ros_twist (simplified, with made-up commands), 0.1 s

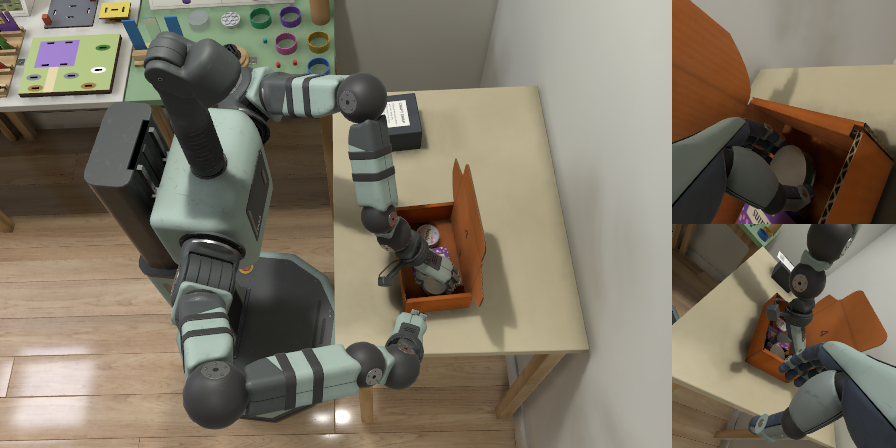R 436 -236 962, 1 1 -100, 18 98 1, 55, tips 13 6 105, 17 73 105, 4 74 106, -10 74 102. L 495 -59 824, 0 -1 -100, -99 15 0, 43, tips 13 -13 104, 18 -67 105, 3 -70 105, -11 -66 102. Base. Camera 422 -620 2155, -11 46 -88, 99 12 -5

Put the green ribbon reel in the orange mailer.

right_twist: {linear: {x: 0.000, y: 0.000, z: 0.000}, angular: {x: 0.00, y: 0.00, z: 0.00}}
right_gripper: {position: 0.055}
right_thumb: {thumb_x: 0.000, thumb_y: 0.000, thumb_z: 0.000}
right_index: {index_x: 0.000, index_y: 0.000, index_z: 0.000}
right_middle: {middle_x: 0.000, middle_y: 0.000, middle_z: 0.000}
right_ring: {ring_x: 0.000, ring_y: 0.000, ring_z: 0.000}
left_twist: {linear: {x: -0.001, y: 0.001, z: -0.009}, angular: {x: 0.01, y: 0.01, z: 0.05}}
left_gripper: {position: 0.028}
left_thumb: {thumb_x: 0.016, thumb_y: -0.003, thumb_z: 0.006}
left_index: {index_x: 0.000, index_y: 0.000, index_z: 0.000}
left_middle: {middle_x: 0.000, middle_y: 0.000, middle_z: 0.000}
left_ring: {ring_x: 0.000, ring_y: 0.000, ring_z: 0.000}
cmd_vel: {linear: {x: 0.000, y: 0.000}, angular: {z: 0.00}}
